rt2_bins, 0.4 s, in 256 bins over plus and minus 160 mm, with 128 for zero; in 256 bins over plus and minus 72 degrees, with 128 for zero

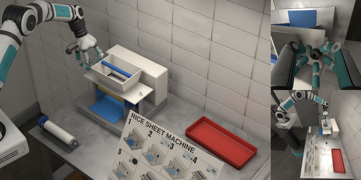R 671 237 197, 7 -39 -92, 68 69 -24, 40, tips 0 -28 147, 26 -8 146, 17 23 147, -16 23 147, -27 -9 146. Base. Camera -195 -1189 1438, 47 60 -65, 78 -63 -3

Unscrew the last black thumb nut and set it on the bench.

0 128 128 128 144 102 51 190 128 128 128 128 128 128 128 128 128 128 128 128 128 128 128 128 128 128
